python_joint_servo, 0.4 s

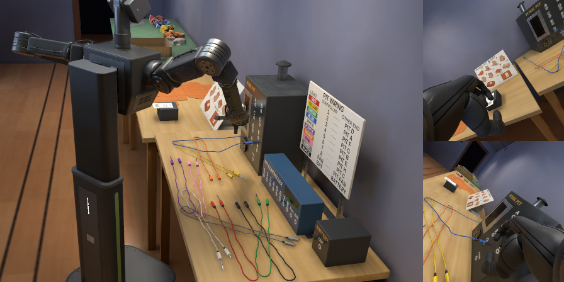R joints 29 127 -82 132 -126 -24 -157, 299 -401 247, 31 14 -94, 85 40 34, 13, tips 14 22 91, 14 58 91, 6 37 62, -9 34 56, -18 33 50. L joints 78 122 -104 124 143 -27 -68, 321 408 245, 24 -24 -94, -85 41 -32, 13, tips 14 -21 91, 14 -58 91, 5 -37 62, -9 -34 56, -18 -33 50. Torso joints 835. Base. Camera -1196 -1318 994, 74 52 -42, 59 -80 5
right.servo_j([0.502, 2.212, -1.424, 2.298, -2.204, -0.425, -2.749])
right.gripper.move(0.013)
right.move_thumb(0.014, 0.022, 0.091)
right.move_index(0.014, 0.058, 0.091)
right.move_middle(0.006, 0.037, 0.062)
right.move_ring(-0.009, 0.034, 0.056)
right.move_little(-0.018, 0.033, 0.050)
left.servo_j([1.358, 2.123, -1.807, 2.156, 2.499, -0.478, -1.184])
left.gripper.move(0.013)
left.move_thumb(0.014, -0.021, 0.091)
left.move_index(0.014, -0.058, 0.091)
left.move_middle(0.005, -0.037, 0.062)
left.move_ring(-0.009, -0.034, 0.056)
left.move_little(-0.018, -0.033, 0.050)
torso.move(0.835)
base.move(0.000, 0.000, 0.000)

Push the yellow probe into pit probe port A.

right.servo_j([0.504, 2.213, -1.424, 2.300, -2.203, -0.423, -2.750])
right.move_index(0.014, 0.057, 0.091)
right.move_little(-0.018, 0.033, 0.049)
left.servo_j([1.360, 2.124, -1.809, 2.155, 2.500, -0.479, -1.187])
left.move_index(0.014, -0.057, 0.091)
left.move_ring(-0.009, -0.034, 0.055)
left.move_little(-0.018, -0.033, 0.049)
base.move(-0.054, -0.109, -0.072)
